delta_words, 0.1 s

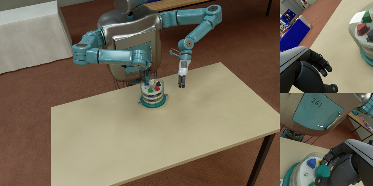R -44 763 1041, 0 100 0, 33 0 95, 26, tips 15 25 124, 24 66 126, 6 66 126. L 158 830 1055, 0 100 0, 17 0 99, 29, tips 15 -24 124, 24 -69 125, 7 -69 125. Base. Camera 941, -7 64 77, 99 10 0

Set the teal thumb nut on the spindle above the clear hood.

R right 24 away 17 ccw 4 close 15t501523493i499487496m500488495 L right 0 tipaway 0 open 1t500500500i500500500m500500500 B500500500
